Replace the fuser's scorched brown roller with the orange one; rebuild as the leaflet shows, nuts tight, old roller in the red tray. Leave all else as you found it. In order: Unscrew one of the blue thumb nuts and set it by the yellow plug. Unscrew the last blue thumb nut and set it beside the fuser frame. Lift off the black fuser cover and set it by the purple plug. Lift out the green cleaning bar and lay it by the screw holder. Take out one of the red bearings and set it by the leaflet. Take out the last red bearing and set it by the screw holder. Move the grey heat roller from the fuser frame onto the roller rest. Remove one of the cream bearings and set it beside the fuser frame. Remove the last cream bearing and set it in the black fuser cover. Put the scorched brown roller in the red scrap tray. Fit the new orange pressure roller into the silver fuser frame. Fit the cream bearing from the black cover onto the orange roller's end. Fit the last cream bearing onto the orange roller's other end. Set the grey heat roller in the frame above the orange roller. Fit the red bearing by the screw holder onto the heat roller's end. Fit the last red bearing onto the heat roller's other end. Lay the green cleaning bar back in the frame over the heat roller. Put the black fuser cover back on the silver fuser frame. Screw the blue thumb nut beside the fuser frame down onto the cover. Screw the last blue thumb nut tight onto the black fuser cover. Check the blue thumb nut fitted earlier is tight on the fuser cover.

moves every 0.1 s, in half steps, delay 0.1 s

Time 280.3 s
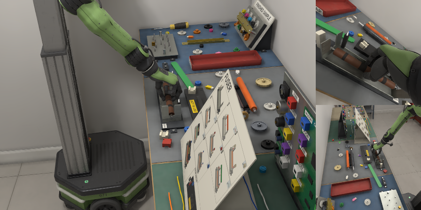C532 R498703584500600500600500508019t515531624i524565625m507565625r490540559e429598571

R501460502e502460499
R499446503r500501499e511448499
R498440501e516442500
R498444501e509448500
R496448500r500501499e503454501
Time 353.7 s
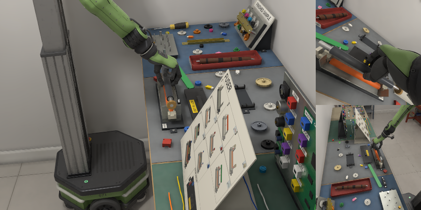C532 R498686583500600500600500506020t515528624i524563626m506564625r490543555e430580571

R503530501e500532500
R501514502e500518500
hold
hold
R499498503497502499500
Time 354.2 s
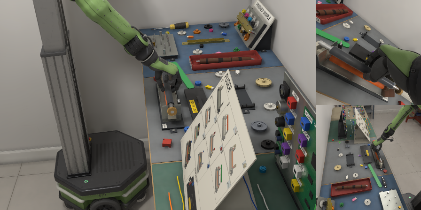C532 R498692583500600500600500506020t515528624i524563626m506564625r490543555e430586571

R502498504495502498500
R502498504
hold
hold
R500504500
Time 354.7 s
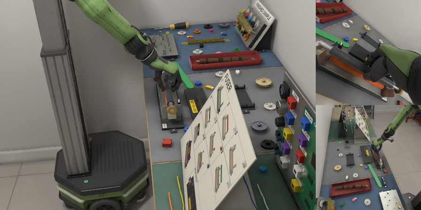C532 R498691583501600498600500505020t515528624i524563626m506564625r490543555e429586571

R500516500e503514501
R500526500e503526501
R501528502e504526500
R501516502e503516501
Re502504499
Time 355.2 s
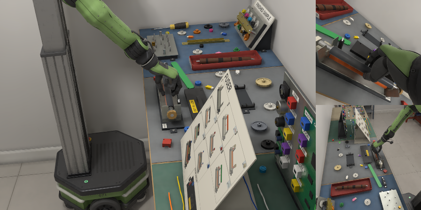C532 R498697583500600498600500505020t515528624i524563626m506564625r490543555e429591571

hold
hold
hold
hold
R500500500
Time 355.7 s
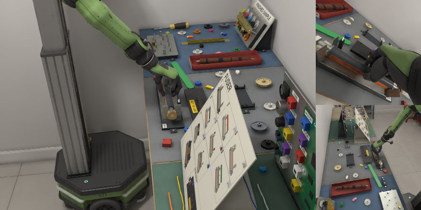C532 R498697583500600498600500505020t515528624i524563626m506563625r490543555e429592571

hold
hold
R500500500t501507499i499495499m500497499
Rt501500500i500499500m500499500
Rt500499500i500502500m500502500
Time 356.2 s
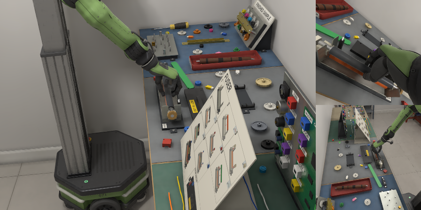C532 R498697583501600498600499505021t515528624i524563626m506564625r490543555e429592571

Rt500498500i500503500m500503500
Rt500497500i500504500m500504500
Rt500494500i500508500m500506500r500499503
R500500500t500496500i500506500r500499505
Rt500498500r500499506
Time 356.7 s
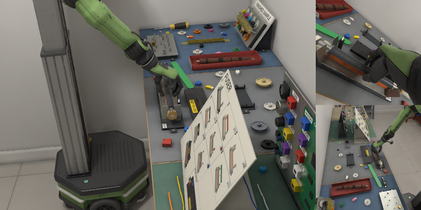C532 R498697583501600498600500505032t515523625i524570626m506569626r490542557e429592571

Rr500499506
Rr500499505
Rr500499504
hold
hold
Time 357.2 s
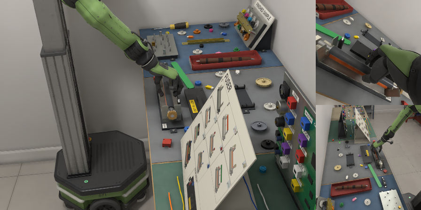C532 R498697583501600498600500505035t515522625i524572626m506571626r490540565e429592571

R500496500
R500484500e504482500
R500470500e503468501
R499466503e502466499
R498474501e500474500
hold
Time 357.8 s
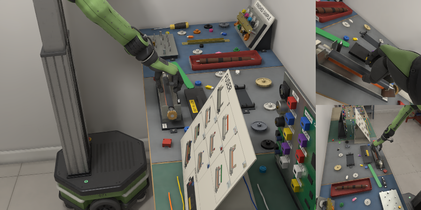C532 R498692583500600498600500505035t515522625i524572626m506571626r490540566e430586571

hold
hold
hold
hold
hold
